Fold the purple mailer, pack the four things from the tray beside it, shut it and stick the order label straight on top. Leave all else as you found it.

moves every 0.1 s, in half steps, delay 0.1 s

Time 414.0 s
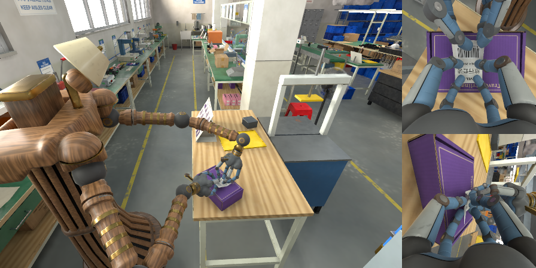C534 R521726459558544569577443471021t500479679i519500678m500520678r470500680e449687311 L537731468463589472408467520040t500532679i532500679m501472677r472501677e468657528

Rt500498501i504500501m500503501r505500500 Lm494480507r480494507
Lm495479507r479494507
Rt500498500 Lm495478507r479494507
R501500503i501500500m500501500 Lm495477507r478494507
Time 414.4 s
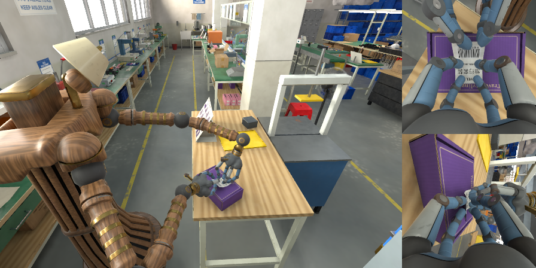C534 R520725458558544568577443471025t500478679i522500679m500522679r475500679e449687311 L537731468463589472408467520041t500532679i532500679m499472678r471500678e468657528

hold
R499500502 Lm495476507r477494507
Lm496475507r476494507
hold
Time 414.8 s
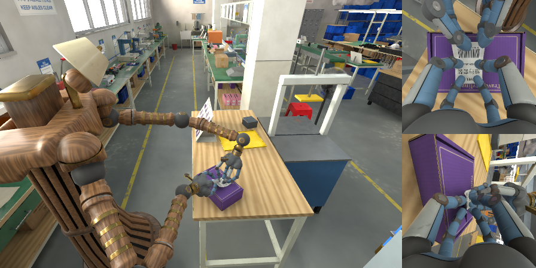C534 R520726458558544568577443471026t500477679i522500679m500523679r477500679e449687311 L537731468463589472408467520041t500532679i532500679m499471678r471500678e468657528

R489498495 Lm496474507r476494507
R470494479e475494478 Lm497474507r475495507
R468490454502496501500e461466456 Lm497473507
R485484432504490502500e460420438 Lr474495507
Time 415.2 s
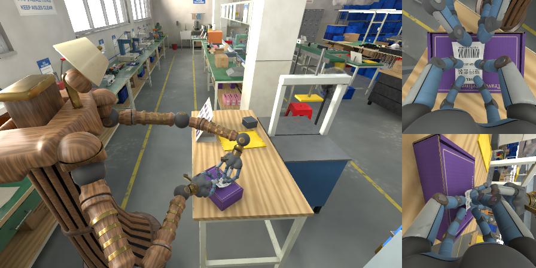C534 R516725455558544569577443471026t500477679i522500679m500523679r477500679e444685306 L537731468463589472408467520042t500532679i532500679m499471678r470500678e468657528

R505482418505484504500e466386436 L497514503500500500500m498473507
R518482418506482507500 L495500502503500497500m498473507r474495507
R527482422506484507500 L495490502506500492500m499474507
R543478425504488506500 L491490500511500485500r480497505
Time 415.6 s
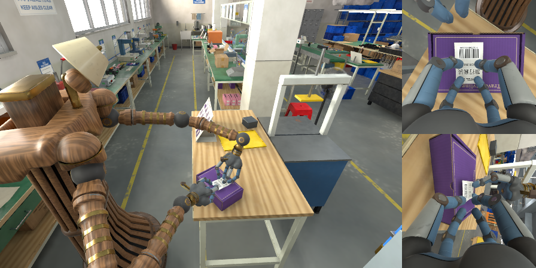C534 R517721438549543576582447477026t500477679i522500679m500523679r477500679e438659295 L537729467465590474407469519052t500532679i532500679m499460681r461498681e468655532

R559474428 L487494499515500481500m499487503r487498503
R570474433499496502500 L485496495517500477500m499495501r494499502
R575478438499498502500 L484496492518500475500m499502499r502501500e493472530
R578476441499500502500 L483496490518500475500m501511497r511502498e494466522
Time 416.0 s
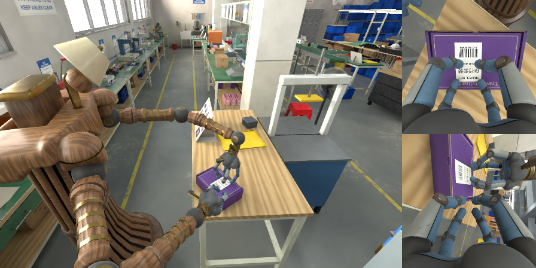C534 R531717422544543579584450481026t500477679i522500679m500523679r477500679e443633297 L536728467479597485403482517065t500532679i532500679m498447685r448496685e466650541

R578478441 L481498489518500475500m502517495r517503495e495468515
R577478443497500501500 L481500489518500475500m502516496r515503495e499472506
R571480447 L484502491517500477500r510502496
R544488467 L489502495509500486500m500505499
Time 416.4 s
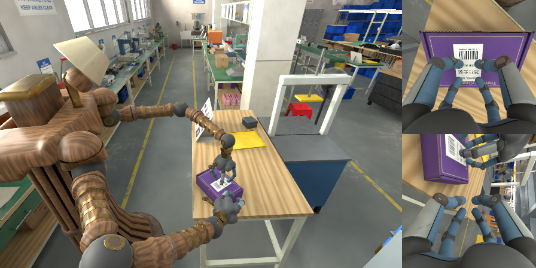C534 R548713409543545579585451481026t500477679i522500679m500523679r477500679e450618304 L533728465498600499401498515048t500532679i532500679m500464680r465499680e465643544

hold
R497500501 L495498502500500500500
R497498503
hold
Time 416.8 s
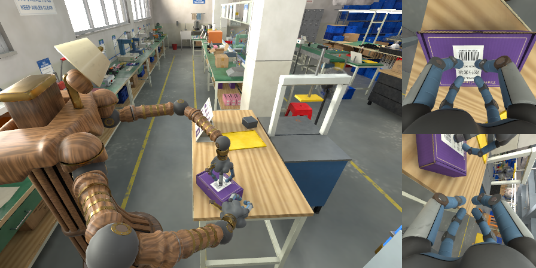C534 R551711406543545578585451481027t500477679i522500679m500523679r477500679e450617305 L532728465502600501401502515045t500532679i532500679m500467679r468500679e465642544

hold
L499502502
R495498502
hold
